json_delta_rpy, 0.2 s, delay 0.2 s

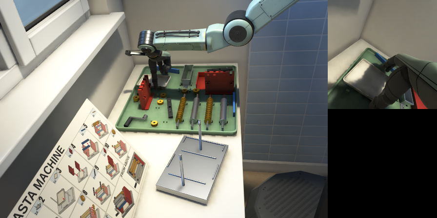R 661 323 42, 0 0 -100, 62 -78 0, 108, tips 19 -8 148, 30 120 150, 8 120 149, -14 48 80. Base. Camera -371 912 720, 70 -40 -59, -56 -82 -11

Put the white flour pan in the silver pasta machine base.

{"arm": {"position": {"x": 0.1, "y": 0.0, "z": -2.3}, "rotation": {"roll": -0.1, "pitch": 0.1, "yaw": 0.0}, "grip": 0.71, "thumb": {"thumb_x": 0.2, "thumb_y": 3.3, "thumb_z": 0.5}, "index": {"index_x": 0.0, "index_y": -1.7, "index_z": 0.1}, "middle": {"middle_x": 0.0, "middle_y": -3.7, "middle_z": 0.5}}}
